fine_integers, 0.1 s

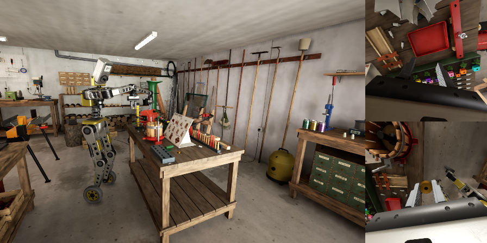R 451 -128 1099, 0 0 -100, -71 -71 0, 29. L 513 387 1017, 1 0 -100, 2 100 0, 54. Base. Camera 1008 -1834 1346, -3 98 -21, 100 4 3
45055,-12803,109905,29038,-11987,-7,2872,51336,38658,101749,242,31278,2,5358,0,0,0

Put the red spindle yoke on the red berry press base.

45053,-12784,109935,29035,-11984,-4,0,50057,42576,99624,-2140,31198,5,5358,-1,-1,2
